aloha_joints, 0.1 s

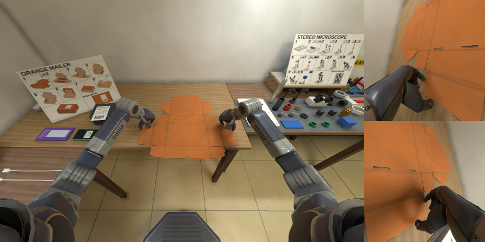R joints 45 52 -65 77 43 -71 -26, 591 -265 782, 4 -34 -94, 77 61 -19, 35, tips 15 13 124, 15 81 125, 6 43 74, -10 40 66, -22 39 59. L joints 34 49 -58 77 35 -74 -22, 599 207 782, 4 33 -94, -77 62 18, 35, tips 15 -13 124, 15 -82 126, 6 -43 74, -10 -40 66, -21 -39 60. Torso joints 502. Base. Head 0 48. Camera 112 -1 1361, 67 0 -75, 0 -100 0
[0.600, 0.857, -1.016, 1.336, 0.613, -1.285, -0.378, 0.37, 0.015, -0.013, 0.124, 0.015, -0.082, 0.126, 0.006, -0.043, 0.074, -0.010, -0.040, 0.066, -0.021, -0.039, 0.060, 0.778, 0.914, -1.129, 1.347, 0.743, -1.245, -0.454, 0.36, 0.015, 0.013, 0.124, 0.015, 0.081, 0.125, 0.006, 0.043, 0.074, -0.010, 0.040, 0.066, -0.022, 0.039, 0.059, 0.502, 0.000, 0.000, 0.000, -0.001, 0.838]

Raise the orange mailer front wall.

[0.696, 0.792, -1.057, 1.463, 0.589, -1.342, -0.375, 0.36, 0.015, -0.013, 0.124, 0.016, -0.080, 0.126, 0.006, -0.043, 0.074, -0.010, -0.040, 0.067, -0.021, -0.038, 0.060, 0.851, 0.865, -1.180, 1.480, 0.710, -1.293, -0.405, 0.36, 0.015, 0.013, 0.124, 0.015, 0.080, 0.125, 0.006, 0.043, 0.074, -0.010, 0.040, 0.066, -0.021, 0.039, 0.059, 0.502, 0.000, 0.000, 0.000, 0.001, 0.839]
